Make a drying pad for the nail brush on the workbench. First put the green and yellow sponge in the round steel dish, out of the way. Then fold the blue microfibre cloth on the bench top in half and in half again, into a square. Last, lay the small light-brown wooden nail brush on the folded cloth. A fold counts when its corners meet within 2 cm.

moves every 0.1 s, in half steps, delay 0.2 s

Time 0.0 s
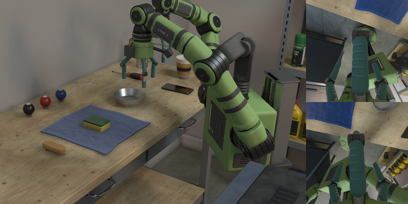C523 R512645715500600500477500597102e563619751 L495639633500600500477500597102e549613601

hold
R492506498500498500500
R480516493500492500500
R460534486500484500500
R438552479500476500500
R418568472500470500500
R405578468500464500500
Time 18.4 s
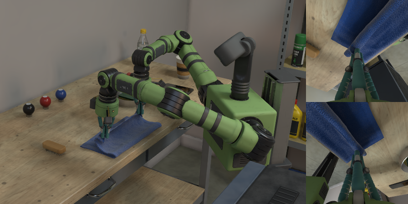C523 R493701705500600499419501559004e535642762 L462701651493600505580503559005e522645604

R481526515 L478526510
hold
R496506505
hold
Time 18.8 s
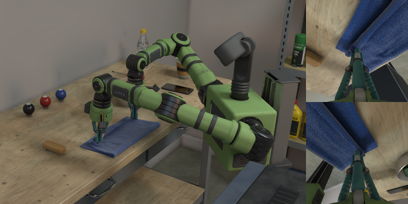C523 R489707709500600499419500559004e534645762 L457707654492600505580503559005e520654612

hold
hold
R504486498 L504486491
R506472494 L510472485
R507462492 L513462479
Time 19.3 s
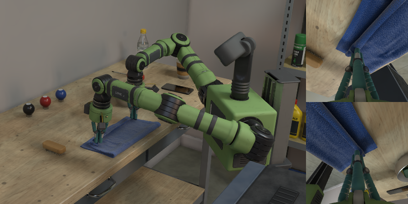C523 R488707709500600500419500559004e533645763 L457708654491599505580504559005e520654613

R504464495 L513464479
R495488503 L501486486
R482512510 L487510498
R476530515 L476528506
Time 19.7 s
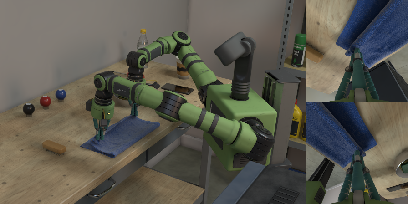C523 R489703708500600499419500559004e534643762 L458703652491599505580504559005e520651609

R477534517 L475532509
R484524513 L481524506
R493514508
hold
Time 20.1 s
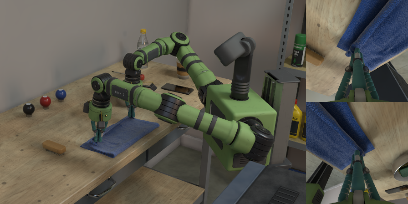C523 R485706710500600499419500559004e533644761 L456706653492600506580503559005e520654612

hold
hold
hold
R502500504502500499528 L498498496500500500527
hold
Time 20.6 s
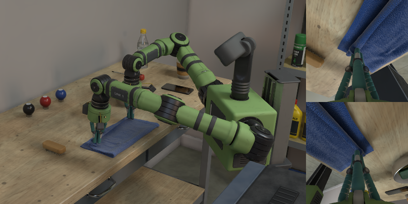C523 R485707710500600499419500559004e532645762 L455708654491599506580504559005e520656614

hold
hold
hold
hold
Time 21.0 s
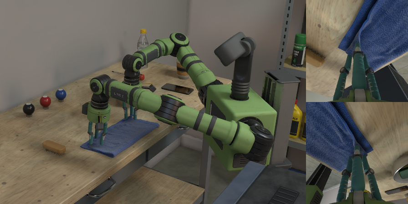C523 R485707710500600500419500559032e532645762 L455707653491599506580504559032e520656614

R495500503e496508502 L495500503503500505500
R484500509 L483498511507500512500
R468502517 L468498517512500521500e503482476
R453502526 L456496524516500530500
R443500534 L449494528520500537500
